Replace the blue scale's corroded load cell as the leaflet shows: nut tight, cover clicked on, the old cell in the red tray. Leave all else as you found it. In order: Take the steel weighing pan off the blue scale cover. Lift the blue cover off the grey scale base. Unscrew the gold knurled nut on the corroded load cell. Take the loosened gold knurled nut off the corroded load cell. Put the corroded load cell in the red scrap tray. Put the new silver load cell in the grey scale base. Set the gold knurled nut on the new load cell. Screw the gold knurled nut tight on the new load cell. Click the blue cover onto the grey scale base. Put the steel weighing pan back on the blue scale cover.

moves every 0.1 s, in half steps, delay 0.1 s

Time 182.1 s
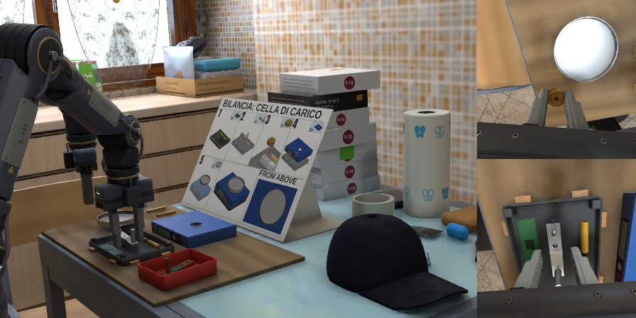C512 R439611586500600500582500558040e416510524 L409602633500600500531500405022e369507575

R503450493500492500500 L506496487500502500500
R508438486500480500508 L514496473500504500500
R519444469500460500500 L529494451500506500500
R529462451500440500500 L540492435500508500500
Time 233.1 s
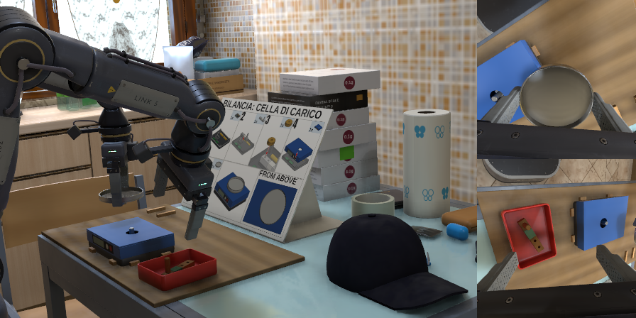C512 R468587546472588539449452571110e426507477 L434594603500600501498499600094e361507596

L533498402
L530502413
L524508429
L513516457
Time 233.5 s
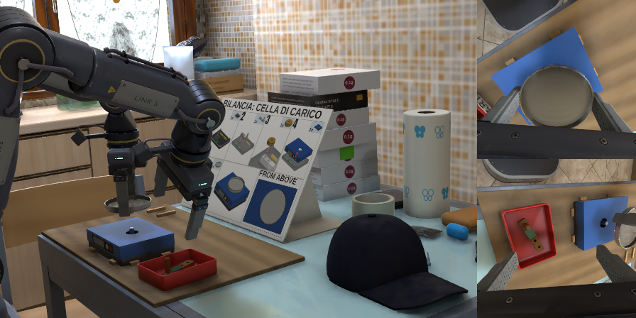C512 R468587545472588539449452571110e426507477 L441595585499600501498499600094e368508590

L505520478
L499518491
L499512498
L498506501
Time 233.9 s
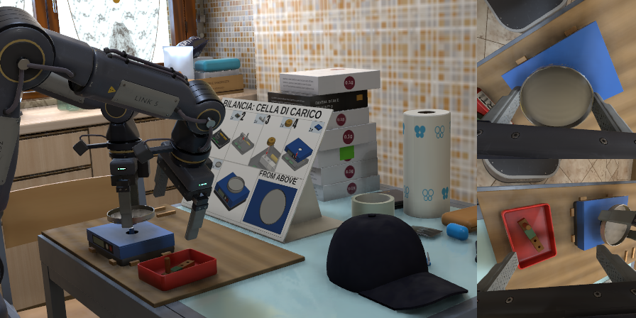C512 R468587545472588539449452571110e426507477 L442599582500600500498500600094e370509589

hold
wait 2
L496500500
L494500499
L494500499
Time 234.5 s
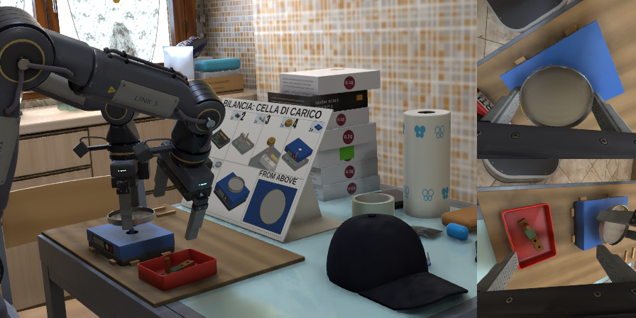C512 R468587545472588539449452571110e426507477 L442600582500600500498500600094e370509589

hold
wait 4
L498500501
L498502501
L498504501
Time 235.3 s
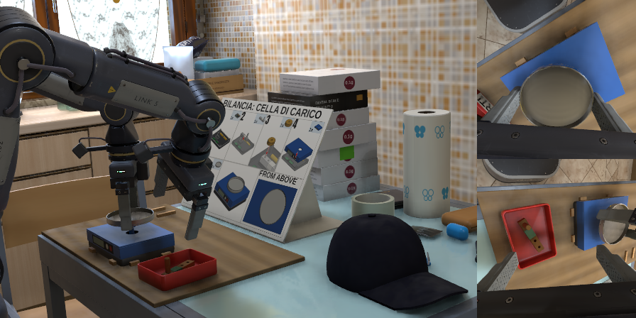C512 R468587545472588539449452571110e426507477 L441600582500600500498500600094e370509589

L497506499
L497508499
L498510501
L498510501
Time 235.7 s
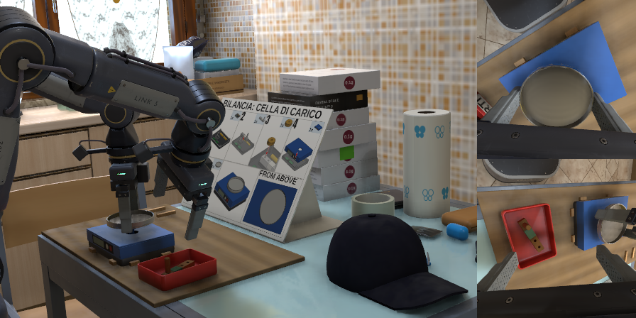C512 R468587545472588539449452571110e426507477 L441601582500600500498500600094e371509589

L497510499
L497510499
L497510499
L498506501
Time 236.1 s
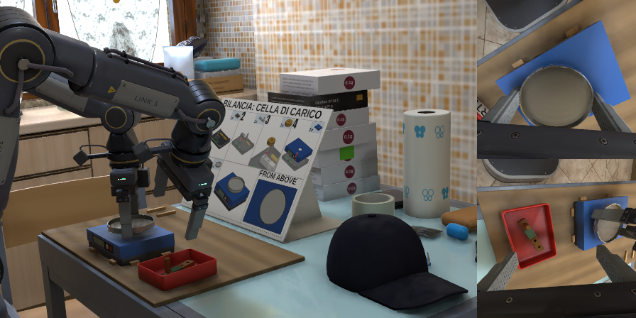C512 R468587545472588539449452571110e426507477 L441604582500600500498500600094e372510589

L498498501
hold
hold
hold
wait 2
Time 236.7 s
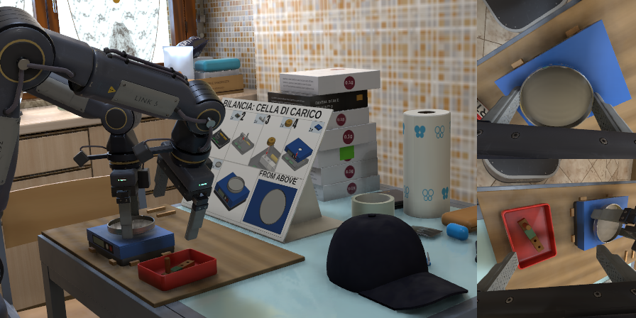C512 R468587545472588539449452571110e426507477 L441604582500600500498500600094e372510589

L497498499500500500516
hold
hold
hold
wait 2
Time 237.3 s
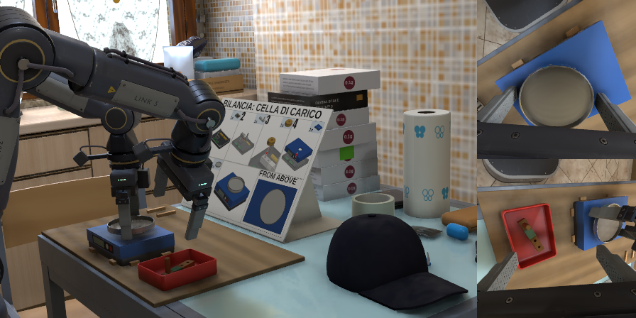C512 R468587545472588539449452571110e426507477 L441604582500600500498500600110e372510589

L498496501
L498482501
L497464502
L490444506
L478436518
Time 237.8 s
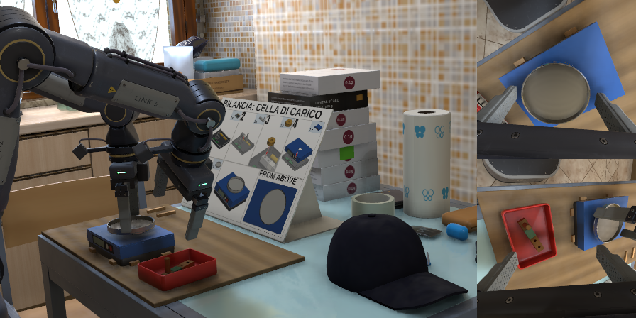C512 R468587545472588539449452571110e426507477 L441597583500600500498500600110e369508589

L461444536
L444458554
L431472567
L425478573
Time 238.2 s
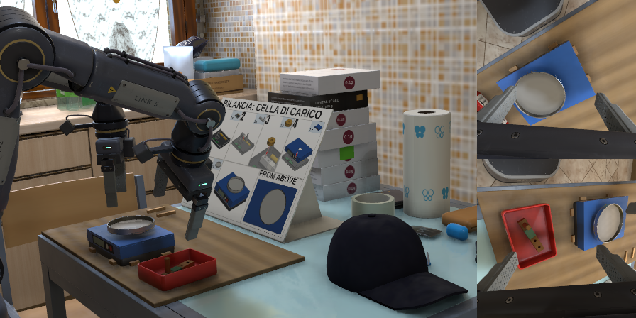C512 R468587545472588539449452571110e426507477 L431588593500600500498500600110e356505593

L423482574
L423482574
L429484568
L438486560
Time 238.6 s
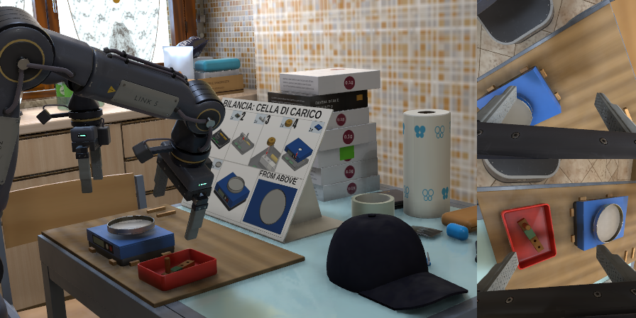C512 R468587546472588539449452571110e427507477 L415584608500600500498500600110e341503597

L453490546
L469492529
L487496513
L495498503
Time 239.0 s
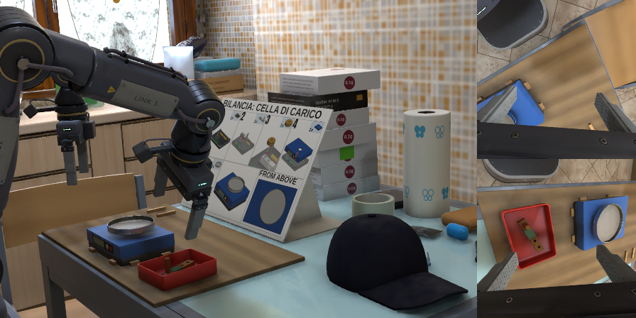C512 R468587546472588539449452571110e427507477 L408583615500600500498500600110e335503597

hold
hold
hold
hold
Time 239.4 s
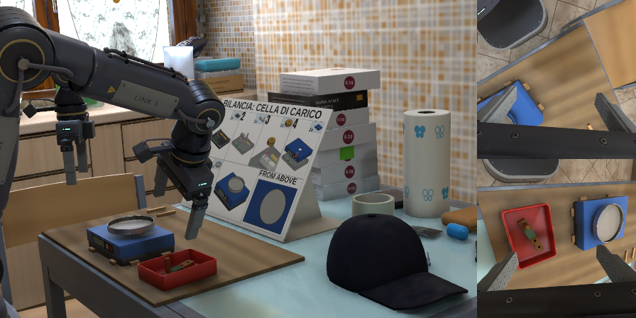C512 R468587546472588539449452571110e427507477 L408583615500600500498500600110e335503597

hold
hold
hold
hold
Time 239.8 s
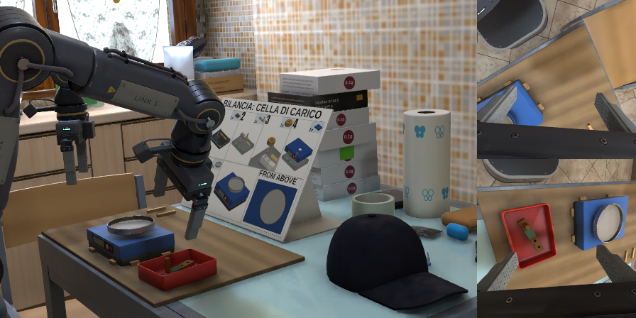C512 R468587546472588539449452571110e427507477 L408583615500600500498500600110e335503597

done
